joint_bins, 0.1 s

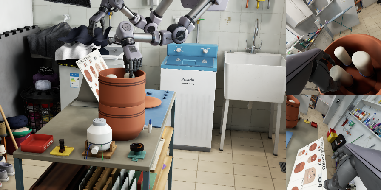R joints 17 27 112 37 -90 -6, 529 -349 386, 0 0 -100, 94 34 0, 67, tips 15 6 124, 24 88 126, 5 88 125, -11 40 66, -27 37 59. L joints 38 -5 57 -41 -96 89, 596 333 291, -1 0 -100, 0 -100 0, 27, tips 14 -17 124, 23 -74 125, 5 -44 71, -11 -40 63, -27 -38 56. Torso joints 743. Base. Camera 1310 2031 754, -40 -87 -29, -91 41 2

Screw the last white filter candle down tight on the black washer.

128 128 128 128 128 128 177 128 128 128 128 128 128 128 128 128 128 128 128 128 128 128 117 132 149 143 144 85 33 128 128 128 128 128 128 128 128 127 128 128 127 128 128 127 128 128 128 128
